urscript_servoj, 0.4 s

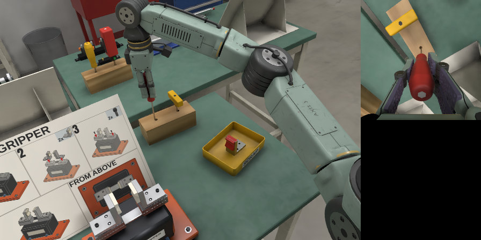R joints 28 105 -80 54 96 -107 -18, 864 -1 201, 0 -1 -100, -73 68 -1, 26. Torso joints 616. Base. Camera 249 362 697, 59 -45 -67, -66 -74 -8
servoj([0.4908, 1.8383, -1.3907, 0.9491, 1.6805, -1.8760, -0.3212])
rq_move(199)
set_torso([0.616])
set_base([0.000, 0.000, 0.0000])

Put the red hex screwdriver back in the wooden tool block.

servoj([0.5181, 1.8056, -1.4184, 1.0079, 1.6878, -1.8316, -0.2968])
rq_move(220)
set_torso([0.615])
set_base([0.000, 0.000, 0.0001])
